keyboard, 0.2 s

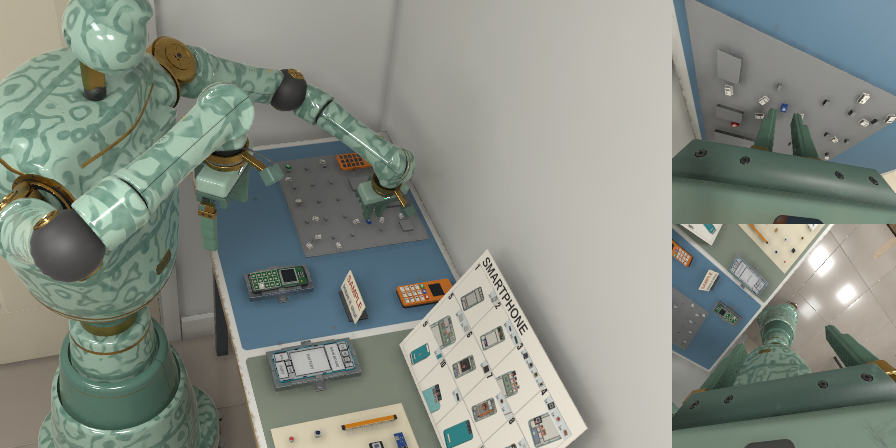R -105 955 998, -1 100 0, -31 0 -95, 110. L 190 1419 1526, -13 96 26, -91 0 -42, 21. Base. Camera 1465, 5 69 72, 100 -7 0

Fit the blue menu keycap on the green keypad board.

L> a1 f10 w3 x5
